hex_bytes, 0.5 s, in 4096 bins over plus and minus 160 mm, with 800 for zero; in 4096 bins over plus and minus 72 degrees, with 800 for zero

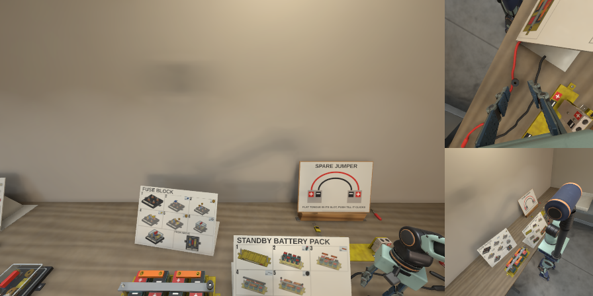R 565 705 261, -2 100 0, -71 -1 71, 48. Base. Camera 798, 0 44 90, 100 0 0

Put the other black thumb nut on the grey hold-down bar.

7FB7E88518028007FCA62800800800
